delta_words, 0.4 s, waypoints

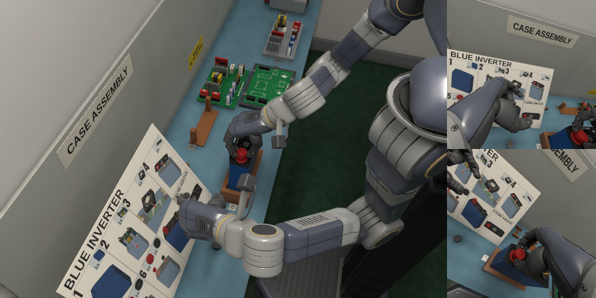R 62 749 576, -1 100 -1, -96 0 28, 18, tips 14 30 124, 24 64 125, 6 63 125, -10 43 56, -22 42 51. L -34 699 416, 2 65 76, 100 0 -2, 32, tips 15 -14 124, 15 -79 126, 6 -44 74, -10 -40 66, -22 -39 60. Base. Camera 950, 2 79 62, 100 -2 0

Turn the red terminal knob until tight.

R left 1 up 1 near 4 cw 26 close 15t504512497i499493498m500498498r500500500l500500500 L right 0 tipaway 0 close 1t500500500i500500500m500501499r500500500l500500500 B499500500
